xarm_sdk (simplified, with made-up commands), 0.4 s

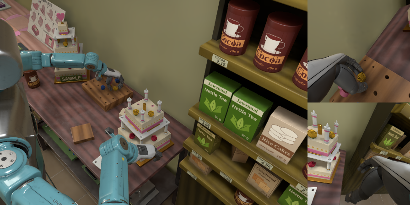R 490 -211 193, 3 26 -96, 99 -17 -1, 78, tips 15 0 124, 21 93 125, 4 93 125. L 595 362 65, 0 0 -100, -100 -4 0, 34, tips 15 -23 124, 24 -71 126, 6 -72 125. Base. Camera 247 -720 1007, 35 64 -68, 89 -46 3
right.set_servo_cartesian([490.4, -211.0, 192.6, -179.3, -15.5, 79.9])
right.set_gripper_position(688)
right.move_thumb(15.1, 0.3, 124.5)
right.move_index(21.1, 92.9, 125.1)
right.move_middle(4.1, 93.1, 125.4)
left.set_servo_cartesian([594.7, 361.9, 64.9, 179.8, -0.1, -87.9])
left.set_gripper_position(301)
left.move_thumb(15.2, -22.6, 124.1)
left.move_index(23.8, -71.4, 125.5)
left.move_middle(5.9, -71.9, 124.8)
base.move(0.0, 0.0, 0.0)

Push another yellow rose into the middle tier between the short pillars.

right.set_servo_cartesian([490.4, -211.1, 192.5, -179.3, -15.5, 79.9])
right.set_gripper_position(689)
right.move_thumb(15.4, 0.3, 124.4)
right.move_index(21.3, 93.0, 125.1)
right.move_middle(4.2, 92.5, 125.3)
left.set_servo_cartesian([594.7, 361.9, 64.7, 179.8, -0.1, -87.9])
left.set_gripper_position(219)
left.move_thumb(15.2, -26.8, 124.1)
left.move_index(23.8, -64.6, 125.5)
left.move_middle(5.9, -67.9, 124.8)
base.move(-0.1, -0.1, 0.0)
